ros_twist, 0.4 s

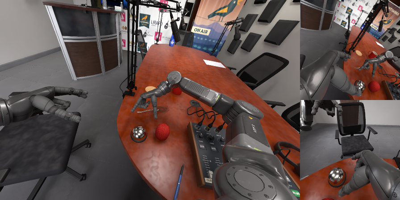R 446 -295 94, -39 48 -78, 76 64 1, 71, tips 15 -12 123, 15 105 124, 7 43 74, -10 40 66, -21 39 60. L 483 -61 228, -34 -83 -44, -93 36 4, 96, tips 15 11 123, 24 -104 125, 6 -104 125, -10 -40 66, -21 -39 60. Camera 177 -58 482, 55 -54 -64, -61 -78 14

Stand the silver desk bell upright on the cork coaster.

right_twist: {linear: {x: -0.006, y: 0.009, z: -0.012}, angular: {x: -0.02, y: 0.00, z: 0.03}}
right_gripper: {position: 0.071}
right_thumb: {thumb_x: 0.000, thumb_y: 0.000, thumb_z: 0.000}
right_index: {index_x: 0.000, index_y: 0.000, index_z: 0.000}
right_middle: {middle_x: 0.000, middle_y: 0.000, middle_z: 0.000}
right_ring: {ring_x: 0.000, ring_y: 0.000, ring_z: 0.000}
right_little: {little_x: 0.000, little_y: 0.000, little_z: 0.000}
left_twist: {linear: {x: 0.000, y: 0.000, z: 0.000}, angular: {x: 0.00, y: 0.00, z: 0.00}}
left_gripper: {position: 0.096}
left_thumb: {thumb_x: 0.000, thumb_y: 0.000, thumb_z: 0.000}
left_index: {index_x: 0.000, index_y: 0.000, index_z: 0.000}
left_middle: {middle_x: 0.000, middle_y: 0.000, middle_z: 0.000}
left_ring: {ring_x: 0.000, ring_y: 0.000, ring_z: 0.000}
left_little: {little_x: 0.000, little_y: 0.000, little_z: 0.000}
